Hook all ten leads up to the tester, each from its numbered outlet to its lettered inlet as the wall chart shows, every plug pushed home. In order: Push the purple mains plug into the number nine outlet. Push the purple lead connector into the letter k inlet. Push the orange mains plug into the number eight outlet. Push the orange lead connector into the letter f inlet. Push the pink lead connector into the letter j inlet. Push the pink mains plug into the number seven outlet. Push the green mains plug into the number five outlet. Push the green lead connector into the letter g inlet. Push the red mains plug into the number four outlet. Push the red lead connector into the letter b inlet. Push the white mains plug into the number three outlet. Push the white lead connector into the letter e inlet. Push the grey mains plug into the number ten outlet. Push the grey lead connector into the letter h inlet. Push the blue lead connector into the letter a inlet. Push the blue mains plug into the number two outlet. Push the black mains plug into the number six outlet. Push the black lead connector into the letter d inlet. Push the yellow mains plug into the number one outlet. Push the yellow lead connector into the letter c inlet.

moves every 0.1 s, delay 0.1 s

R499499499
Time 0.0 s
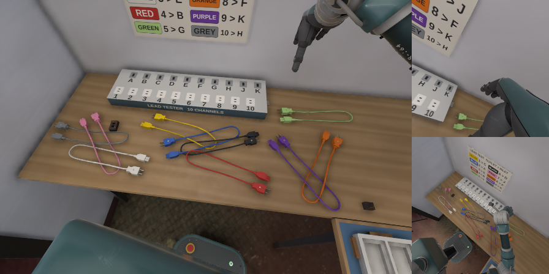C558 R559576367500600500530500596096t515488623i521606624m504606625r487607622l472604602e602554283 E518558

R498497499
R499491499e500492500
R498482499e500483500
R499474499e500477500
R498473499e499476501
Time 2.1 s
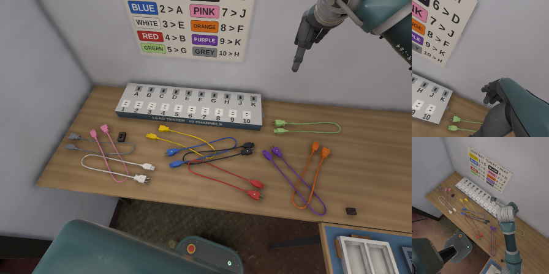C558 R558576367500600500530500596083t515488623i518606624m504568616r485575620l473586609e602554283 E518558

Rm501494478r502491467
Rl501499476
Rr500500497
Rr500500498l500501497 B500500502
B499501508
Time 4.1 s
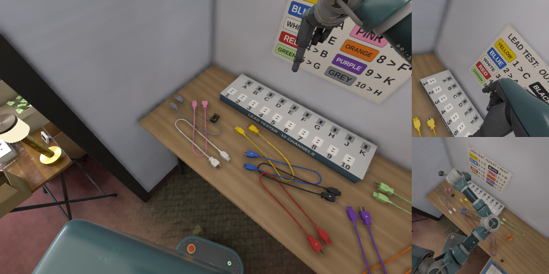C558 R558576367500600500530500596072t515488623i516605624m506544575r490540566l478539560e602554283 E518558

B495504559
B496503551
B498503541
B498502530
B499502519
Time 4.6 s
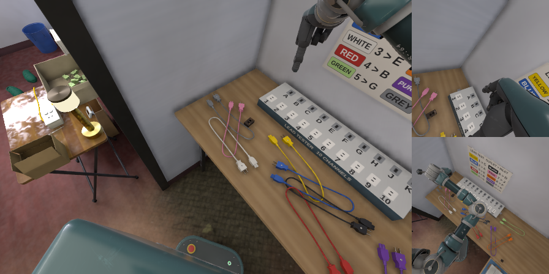C558 R559576367500600500530500596072t515488623i516605624m506544575r490540566l478539560e603554283 E518558

hold
hold
hold
hold
hold
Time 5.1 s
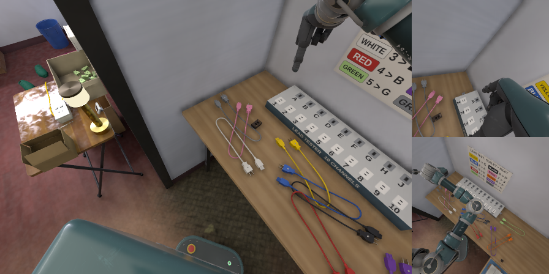C558 R559576367500600500530500596072t515488623i516605624m506544575r490540566l478539560e602554283 E518558

hold
E493500
E472500
E440499
E405499
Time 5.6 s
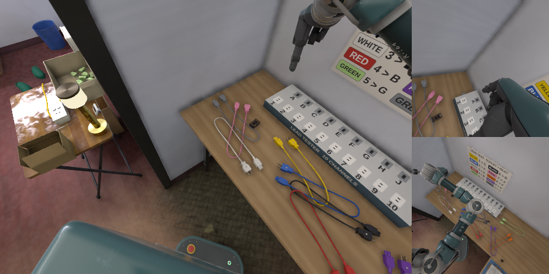C558 R555576368500600500527500596072t515488623i516605624m506544575r490540566l478539560e601554286 E516558

E376499
E357499
E351499
E359498
E380498
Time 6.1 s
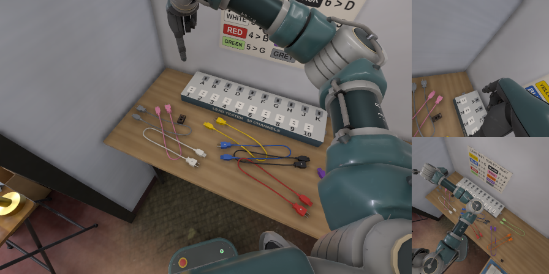C558 R469576375500600500467500594072t515488623i516605624m506544575r490540566l478539560e554554334 E481558

E412499
hold
hold
hold
hold
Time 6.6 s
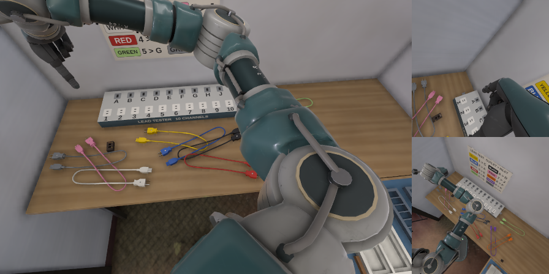C558 R411576347500600500429500570072t515488623i516605624m506544575r490540566l478539560e506554347 E456557

hold
hold
hold
R504487501491502507500t500504501i500497501
R507474503482504514500t500509501i499491501
R511466506478505517500t500511501i500489501
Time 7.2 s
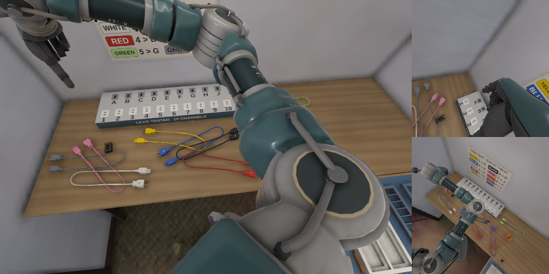C558 R411573346494599492430502571069t515490624i516604624m506544575r490540566l478539560e507555347 E455557

R512467507478504517500t500513500i500488500
R513467509478504518500t500512500i500487500
R515467511478504518500t500513500i500487500
R519466514479504519500t500507500i500494500
R523466516480504519500t501524498i502478498m500500497r500501498l501500498
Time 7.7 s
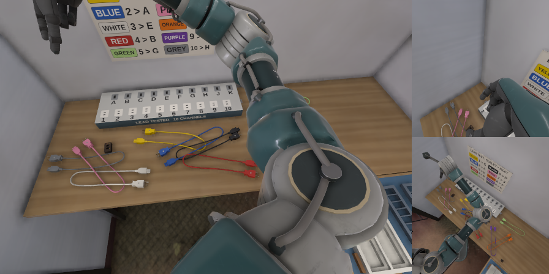C558 R416555350464582456433510574039t515509624i515583625m506544575r490540566l478539560e519558349 E455557

R528467518480504520500t500503500i500496500m500500499r500501500l501500500
R531467519480504520500t500504500i500495500
R534469521481504521500t499493501i498508501m500500502r500500501
R536469521482504522500i499504500m500500501
R540471520483503522500
